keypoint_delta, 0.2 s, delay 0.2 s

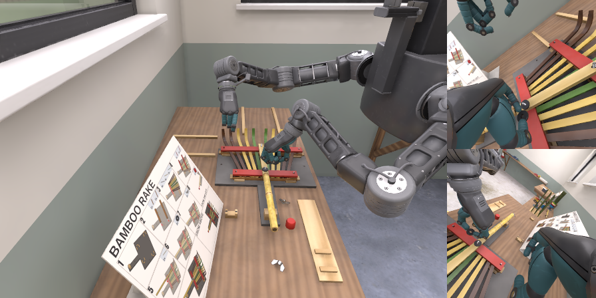R 30 469 880, 0 100 0, 5 0 -100, 25, tips 16 19 106, 16 75 108, 6 43 74, -10 40 66. L 193 580 810, 12 99 -6, 99 -12 10, 9, tips 18 -30 107, 18 -62 108, 6 -44 65, -10 -42 57. Base. Camera 650, 0 54 84, 100 0 0

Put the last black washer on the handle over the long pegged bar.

R500500501500500504501500495t500500500i500500500m500500500r500500500 L488501612470504501488499517t500498499i501505498m500500500r500501501 B500500500
